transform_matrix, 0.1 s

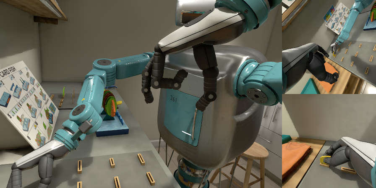R 669 127 64, 22 67 -71, 96 -28 4, 0, tips 15 38 124, 24 52 126, 6 54 125. L 451 267 316, 0 -1 -100, -77 64 0, 44, tips 15 -6 121, 15 -87 122, 6 -44 74. Base. Camera 643 465 399, -52 -81 -28, -85 52 9
right matrix: 0.174 0.959 0.225 0.669 0.688 -0.281 0.669 0.127 0.705 0.039 -0.708 0.064; gripper: 0.000; thumb: 0.015 0.038 0.124; index: 0.024 0.052 0.126; middle: 0.006 0.054 0.125
left matrix: -0.640 -0.768 0.001 0.451 -0.768 0.640 -0.005 0.267 0.003 -0.004 -1.000 0.316; gripper: 0.044; thumb: 0.015 -0.006 0.121; index: 0.015 -0.087 0.122; middle: 0.006 -0.044 0.074
base: 0.000 0.000 0.000

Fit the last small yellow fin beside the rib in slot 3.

right matrix: 0.192 0.959 0.206 0.667 0.682 -0.282 0.675 0.119 0.706 0.011 -0.708 0.085; thumb: 0.015 0.042 0.123; index: 0.024 0.049 0.124; middle: 0.007 0.053 0.125
left matrix: -0.640 -0.768 0.001 0.451 -0.768 0.640 -0.004 0.266 0.003 -0.004 -1.000 0.316; thumb: 0.015 -0.007 0.121; middle: 0.006 -0.044 0.073
